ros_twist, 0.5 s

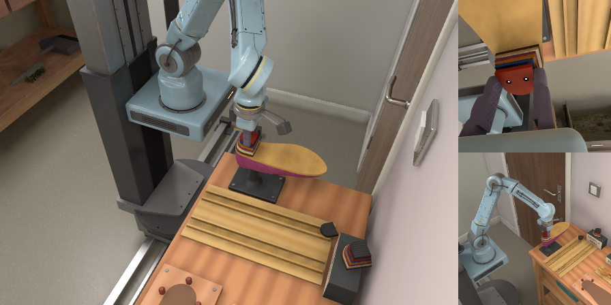R 410 -296 995, 1 0 -100, 0 -100 0, 39. Base. Camera 630 -936 1635, -27 65 -71, 92 39 1

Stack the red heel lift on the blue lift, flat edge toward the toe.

twist: {linear: {x: -0.001, y: 0.001, z: -0.006}, angular: {x: 0.00, y: 0.00, z: 0.00}}
gripper: {position: 0.054}
cmd_vel: {linear: {x: 0.000, y: 0.000}, angular: {z: 0.000}}
